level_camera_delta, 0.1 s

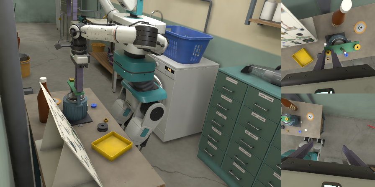R -389 226 1462, 0 100 0, -48 0 88, 128. L -233 468 984, 0 100 0, -45 0 89, 24. Base. Camera 1432, 5 43 90, 99 -11 0

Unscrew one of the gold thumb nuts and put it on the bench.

R500500500 L500499500500447500477
